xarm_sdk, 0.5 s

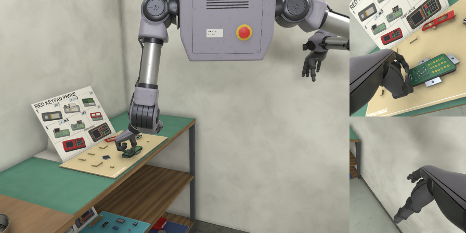R 456 -444 344, 0 0 -100, 100 0 0, 96, tips 15 -12 123, 26 105 124, 5 106 125, -16 106 122, -40 102 103. L 281 419 25, 1 -1 -100, -23 -97 0, 4, tips 16 -32 108, 22 -59 110, 5 -43 68, -12 -41 60, -27 -38 55. Base. Camera -1131 97 648, 95 6 -30, 6 -100 -2
right.set_servo_cartesian([456.4, -444.1, 344.4, -180.0, 0.0, 90.0])
right.set_gripper_position(850)
right.move_thumb(15.0, -12.0, 123.1)
right.move_index(25.9, 105.4, 124.4)
right.move_middle(5.0, 106.3, 125.3)
right.move_ring(-16.1, 106.2, 121.7)
right.move_little(-39.7, 102.0, 103.2)
left.set_servo_cartesian([280.8, 418.8, 25.2, 179.8, -0.7, -13.3])
left.set_gripper_position(32)
left.move_thumb(15.6, -32.5, 108.4)
left.move_index(21.9, -58.9, 109.6)
left.move_middle(5.0, -43.3, 67.7)
left.move_ring(-11.5, -40.8, 59.8)
left.move_little(-27.3, -38.4, 54.8)
base.move(0.0, 0.0, 0.0)

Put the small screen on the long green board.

left.set_servo_cartesian([280.8, 418.8, 30.8, 179.8, -0.7, -13.8])
left.set_gripper_position(27)
left.move_thumb(15.6, -33.5, 108.4)
left.move_index(21.8, -59.3, 109.6)
left.move_middle(5.0, -43.2, 73.8)
left.move_ring(-11.3, -39.9, 65.7)
left.move_little(-27.3, -37.4, 58.8)
base.move(0.0, 0.1, 0.0)
